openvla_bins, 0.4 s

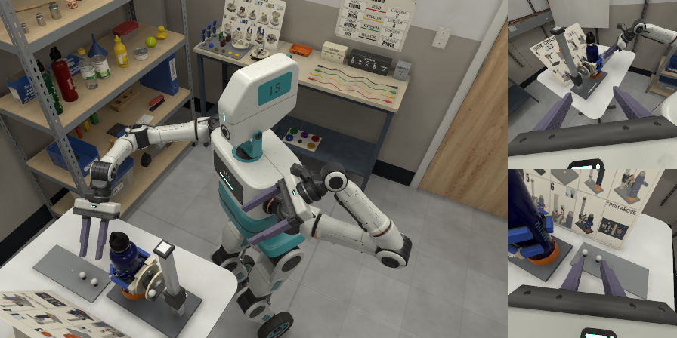R -505 264 1182, -14 99 2, -99 -14 8, 40. L -9 149 1038, -82 50 27, -20 -71 68, 100. Base. Camera 1134, 4 -69 -72

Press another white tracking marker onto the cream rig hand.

112 142 133 129 129 128 79 128 128 128 128 128 128 199 128 128 128
